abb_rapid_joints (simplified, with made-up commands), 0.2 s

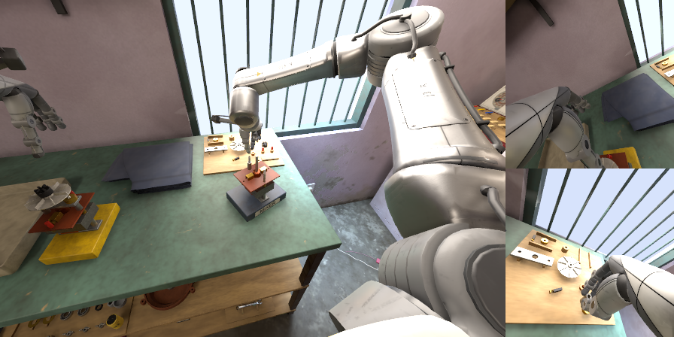R joints 103 65 -106 98 -111 72 -81, 665 -299 88, 2 -1 -100, 77 -64 2, 3, tips 17 41 134, 26 60 135, 6 60 135, -11 44 63. L joints 77 57 -44 115 66 -99 66, 658 190 276, 0 0 -100, -100 0 0, 104, tips 9 10 133, 25 -112 135, 6 -113 135, -11 -113 131. Torso joints 629. Base. Head -27 41. Camera 131 -39 496, 67 -35 -65, -46 -89 0
T_ROB_R: MoveAbsJ [103.1,64.9,-105.8,97.8,-110.9,71.8,-80.5], v10, fine, tool0;
T_ROB_R: g_MoveTo 3.3;
T_ROB_R: Set_thumb [16.9,40.5,133.5];
T_ROB_R: Set_index [25.9,59.5,135.1];
T_ROB_R: Set_middle [6.1,60.4,134.9];
T_ROB_R: Set_ring [-10.6,44.5,62.8];
T_ROB_L: MoveAbsJ [77.2,57.5,-43.8,115.3,66.5,-99.3,66.2], v10, fine, tool0;
T_ROB_L: g_MoveTo 103.7;
T_ROB_L: Set_thumb [8.8,9.9,133.1];
T_ROB_L: Set_index [24.9,-112.5,134.8];
T_ROB_L: Set_middle [6.5,-112.5,135.3];
T_ROB_L: Set_ring [-11.4,-113.3,131.3];
Set_torso [629.2];
Set_base [0.0,0.0,0.0];
Set_head [-27.2,40.6];

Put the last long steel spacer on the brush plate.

T_ROB_R: MoveAbsJ [107.3,66.7,-106.2,102.2,-108.3,76.1,-77.5], v200, fine, tool0;
T_ROB_R: g_MoveTo 0.0;
T_ROB_R: Set_thumb [17.5,49.3,131.3];
T_ROB_R: Set_index [24.7,54.4,133.2];
T_ROB_R: Set_middle [6.9,56.2,133.2];
T_ROB_R: Set_ring [-10.5,44.7,61.2];
